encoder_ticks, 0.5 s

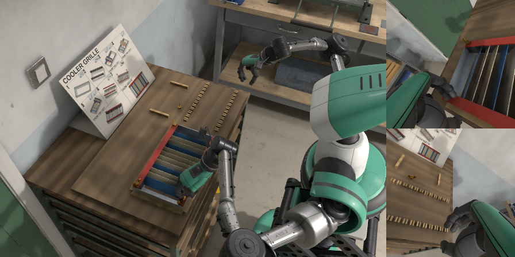R joints 117 75 -77 132 77 -100 72, 433 -262 191, -1 0 -100, 94 -35 -1, 22, tips 15 28 125, 24 65 125, 6 65 125, -10 40 66, -22 39 60. L joints 117 57 -101 126 66 -104 114, 466 228 81, 0 0 -100, -65 -76 0, 35, tips 15 -23 125, 24 -71 126, 7 -74 126, -10 -40 66, -22 -39 59. Torso joints 203. Base. Camera 228 778 1080, 25 -61 -75, -92 -40 1
3374,2900,1173,3544,2920,912,2865,22,15,28,125,24,65,125,6,65,125,-10,40,66,-22,39,60,3379,2701,904,3485,2802,863,3342,35,15,-23,125,24,-71,126,7,-74,126,-10,-40,66,-22,-39,59,203,0,0,2048

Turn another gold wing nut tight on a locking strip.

3374,2901,1173,3544,2920,913,2864,22,15,28,125,24,65,125,7,65,125,-10,40,66,-21,39,60,3382,2772,912,3487,2803,824,3353,32,15,-23,124,23,-71,126,6,-70,125,-10,-40,66,-21,-39,59,203,0,0,2048
